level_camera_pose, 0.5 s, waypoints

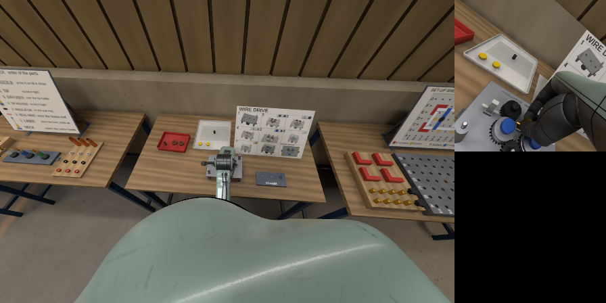R -14 771 443, 0 100 3, 15 -3 99, 0, tips 20 45 148, 22 67 150, 8 54 76, -13 52 67. Base. Head -26 56. Camera 888, 0 83 56, 100 0 0
R497693361500600503515497599000t500500500i500500500m500500500r500500500 B500500500 E500500

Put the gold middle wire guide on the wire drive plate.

Rt500501500i500499500m500499501 E501500
